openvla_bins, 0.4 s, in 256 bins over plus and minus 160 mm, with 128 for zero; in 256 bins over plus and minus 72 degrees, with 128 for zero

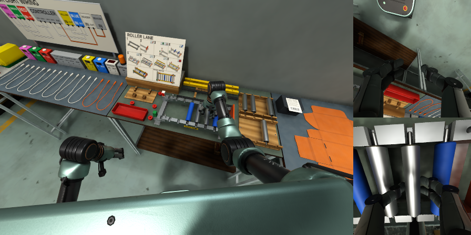R 196 -15 832, 0 56 83, 97 21 -15, 25, tips 0 -20 144, 12 22 146, -12 22 146. L -292 182 602, -2 37 93, -97 21 -10, 36, tips 0 27 145, 12 -26 146, -12 -26 147. Base. Camera 731, 0 -56 -83

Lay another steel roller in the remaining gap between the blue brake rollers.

128 128 127 128 128 128 66 128 110 134 128 144 132 128 143 132 128 128 128 128 128 128 73 128 128 128 128 128 128 128 128 128 128 128 128
